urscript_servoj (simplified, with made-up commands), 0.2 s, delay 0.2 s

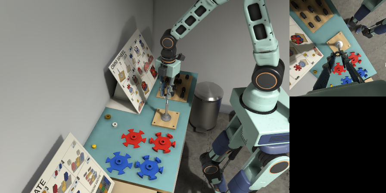R joints 33 20 7 123 -3 37 -71, 382 -180 173, 1 1 -100, -72 70 0, 23. Torso joints 409. Base. Camera 603 796 996, -10 -76 -65, -99 12 0
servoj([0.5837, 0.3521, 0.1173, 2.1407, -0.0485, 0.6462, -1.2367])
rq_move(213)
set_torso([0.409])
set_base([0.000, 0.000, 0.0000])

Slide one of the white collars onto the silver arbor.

servoj([0.5899, 0.3463, 0.1150, 2.1698, -0.0492, 0.6314, -1.2420])
rq_move(255)
